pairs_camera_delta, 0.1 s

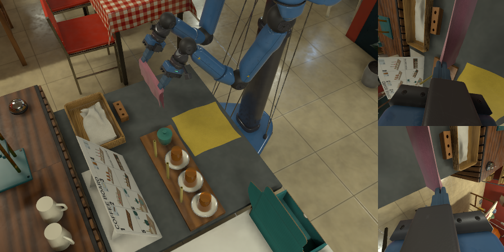R -215 -323 1630, -53 69 49, -71 -4 -71, 2. L -125 -182 1529, -54 70 48, 70 5 71, 2. Base. Camera 2130, 3 -59 -81

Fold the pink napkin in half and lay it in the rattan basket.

R: position x=-30 y=+9 z=-21 rotation rx=-1.4 ry=-2.2 rz=+1.6 grip=-2 | L: position x=-30 y=+9 z=-21 rotation rx=-1.4 ry=-2.2 rz=+1.6 grip=-2 | base forward=+0 left=+0 turn_left=+0.0
